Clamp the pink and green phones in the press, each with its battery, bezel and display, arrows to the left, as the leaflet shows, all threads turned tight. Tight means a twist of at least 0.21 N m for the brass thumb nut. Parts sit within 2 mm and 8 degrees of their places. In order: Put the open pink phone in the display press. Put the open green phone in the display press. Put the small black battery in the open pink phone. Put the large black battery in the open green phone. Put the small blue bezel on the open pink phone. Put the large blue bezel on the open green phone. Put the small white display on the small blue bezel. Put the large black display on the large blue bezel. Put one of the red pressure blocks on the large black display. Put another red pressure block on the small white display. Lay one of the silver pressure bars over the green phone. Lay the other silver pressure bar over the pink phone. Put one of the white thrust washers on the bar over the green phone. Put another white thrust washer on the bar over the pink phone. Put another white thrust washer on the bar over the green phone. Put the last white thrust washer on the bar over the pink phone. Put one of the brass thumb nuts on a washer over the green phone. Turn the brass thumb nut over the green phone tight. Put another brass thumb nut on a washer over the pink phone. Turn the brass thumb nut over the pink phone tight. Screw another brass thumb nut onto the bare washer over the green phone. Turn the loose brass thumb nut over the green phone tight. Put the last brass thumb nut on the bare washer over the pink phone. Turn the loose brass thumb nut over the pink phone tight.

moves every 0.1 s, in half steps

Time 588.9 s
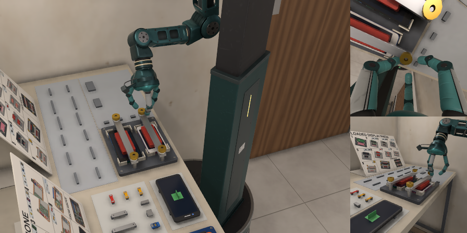C539 R476740559501600499469501595046t500466653i527516653m475515652e528682607

R440500440502494501500
R499502429502494501500t500509498
R560500453500494500500t500503499
R574498508497494500500t500501500m508495499
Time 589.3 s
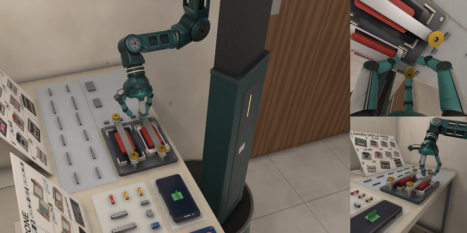C539 R475740548500600501464500593047t500470652i526515653m468518653e522683604

R551498561499494502500m507496499
R491500571500494500500m502499500
R443504550500496497500
R427500487498496499500
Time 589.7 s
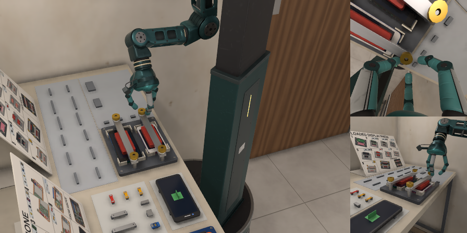C539 R476740559501600499460501592046t500467653i527516653m474515653e527683606

R445500436502494501500t500503499
R503500430503494502500t500509498
R561500459502494501500t500502500
R575498514497494500500
